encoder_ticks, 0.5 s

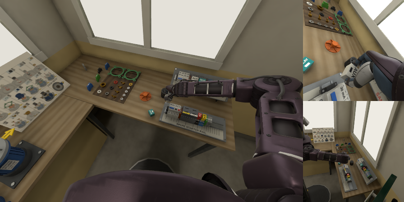R joints 84 35 -116 100 38 -43 73, 529 -66 123, 0 0 -100, 93 37 0, 22, tips 12 14 104, 13 60 106, 5 38 53, -9 36 47, -18 35 43. Torso joints 716. Base. Camera 122 4 665, 56 5 -83, 8 -100 0
3004,2444,731,3191,2481,1554,2884,22,12,14,104,13,60,106,5,38,53,-9,36,47,-18,35,43,716,0,0,2048

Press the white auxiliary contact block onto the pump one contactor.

3121,2528,570,3215,2645,1818,2553,7,13,26,102,15,47,103,5,38,53,-9,36,47,-18,34,43,718,0,0,2048
